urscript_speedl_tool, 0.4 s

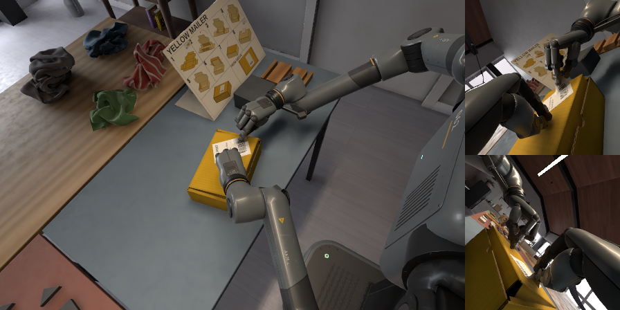R -37 680 517, -65 67 -37, -48 -73 -49, 0, tips 16 41 123, 24 50 124, 6 45 63, -14 43 56. L -67 688 418, -15 88 44, 26 47 -84, 0, tips 12 -40 122, 23 -43 122, 6 -44 71, -13 -40 63. Base. Camera 794, -8 83 55, 100 10 0

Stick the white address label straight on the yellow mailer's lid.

speedl(in_tool([0.011, -0.020, 0.012, -0.11, -0.16, -0.12]), a=5) # right
rq_move(254) # right
set_thumb([0.000, 0.000, 0.000]) # right
set_index([0.000, 0.000, 0.000]) # right
set_middle([0.000, 0.000, 0.000]) # right
set_ring([0.000, 0.000, 0.000]) # right
speedl(in_tool([0.004, 0.014, 0.019, 0.00, 0.00, 0.00]), a=5) # left
rq_move(255) # left
set_thumb([-0.003, 0.001, -0.001]) # left
set_index([0.000, 0.000, 0.000]) # left
set_middle([0.000, 0.000, -0.004]) # left
set_ring([0.001, -0.001, -0.003]) # left
set_base([0.000, 0.000, 0.000])
